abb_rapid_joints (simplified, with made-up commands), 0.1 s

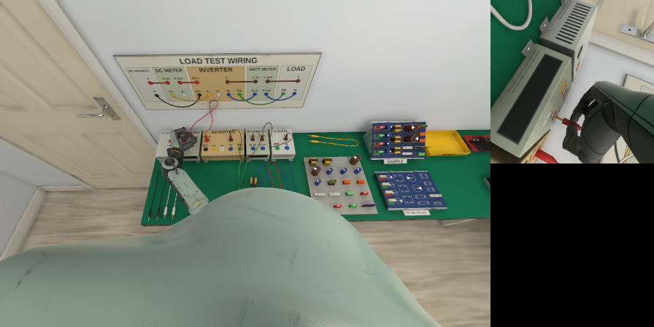R joints -55 17 67 -74 -41 1, 602 429 96, 87 -39 -31, 40 92 -3, 0, tips 23 45 128, 25 68 131, 8 54 74, -14 52 67. Torso joints 727. Base. Head 15 61. Camera 93 17 889, 46 12 -88, 26 -97 0
MoveAbsJ [-55.2,17.1,66.7,-73.6,-40.8,1.4], v10, fine, tool0;
g_MoveTo 0.0;
Set_thumb [23.2,44.5,128.3];
Set_index [24.6,67.5,130.5];
Set_middle [8.3,54.5,74.5];
Set_ring [-13.6,52.2,67.1];
Set_torso [726.8];
Set_base [0.0,0.0,0.0];
Set_head [15.1,61.4];

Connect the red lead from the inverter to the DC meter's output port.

MoveAbsJ [-55.2,17.2,66.0,-74.2,-40.6,2.3], v30, fine, tool0;
Set_thumb [24.3,53.9,123.4];
Set_index [26.5,58.3,124.8];
Set_middle [8.2,54.5,74.4];
Set_ring [-13.6,52.2,67.2];
Set_head [15.2,61.4];
